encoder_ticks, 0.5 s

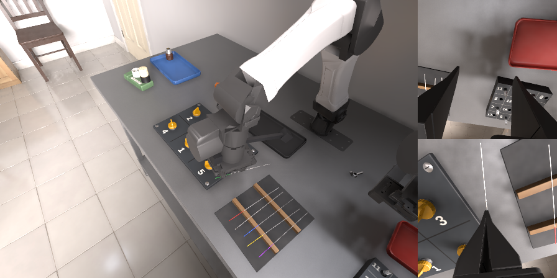R joints -7 26 93 62 90 8, 393 -336 35, 0 0 -100, 27 96 0, 0. L joints 55 33 63 81 89 52, 258 -51 116, 3 -5 -100, 5 100 -5, 75. Camera 646 -159 496, -40 -52 -75, -78 62 -1
1965,2341,3102,2750,3071,2144,0,2679,2426,2760,2969,3066,2645,75

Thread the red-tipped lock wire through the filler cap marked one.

1966,2338,3096,2760,3071,2146,0,2679,2426,2760,2969,3066,2645,75
